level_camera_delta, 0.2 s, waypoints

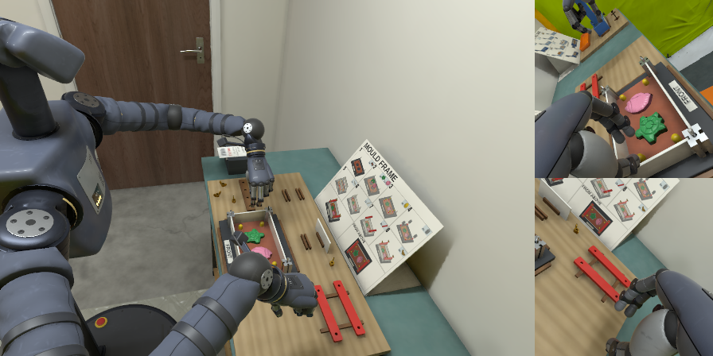R 95 663 397, 0 100 0, 91 -1 42, 33, tips 15 23 125, 24 71 126, 6 71 126, -10 41 66, -22 39 59. L 9 712 793, 2 99 -13, -26 13 96, 20, tips 15 -30 124, 24 -64 125, 7 -64 125, -10 -40 66, -21 -39 59. Base. Camera 847, 4 62 79, 100 -7 0

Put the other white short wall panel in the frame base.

R501500499500500500501t500500500i499501500r500500500l500500500 L530480490501480501501t500499500i500500500m500501500r500500499l500500500 B500500500
